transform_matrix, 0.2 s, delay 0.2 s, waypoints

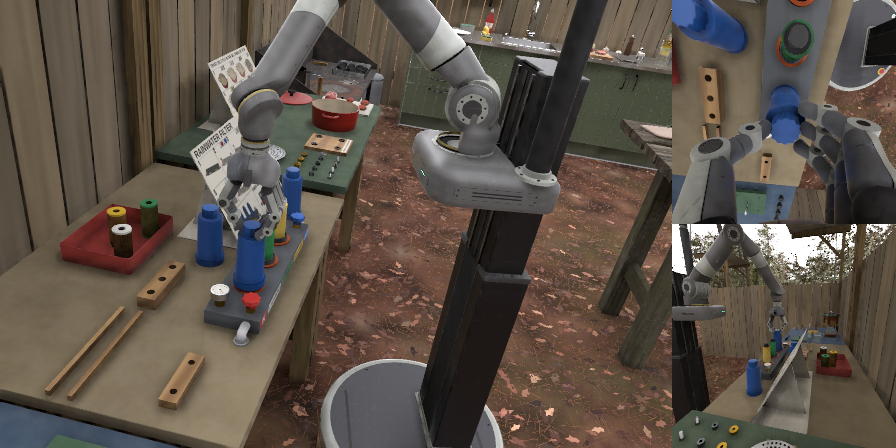R 543 134 210, 0 0 -100, -99 15 0, 37, tips 0 -29 175, 30 27 177, 0 31 178, -30 26 177. Base. Camera 476 1195 813, -10 -87 -48, -99 5 12
matrix: -0.146 -0.989 -0.001 0.543 -0.989 0.146 0.001 0.134 -0.001 0.001 -1.000 0.210; gripper: 0.037; thumb: 0.000 -0.029 0.175; index: 0.030 0.027 0.177; middle: 0.000 0.031 0.178; ring: -0.030 0.026 0.177
base: 0.000 0.000 0.000

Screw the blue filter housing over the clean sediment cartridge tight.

matrix: -0.829 -0.559 -0.001 0.543 -0.559 0.829 0.002 0.132 0.000 0.002 -1.000 0.210; gripper: 0.021; thumb: 0.000 -0.021 0.173; index: 0.030 0.024 0.177; middle: 0.000 0.022 0.176; ring: -0.030 0.024 0.177
base: -0.001 0.000 0.000
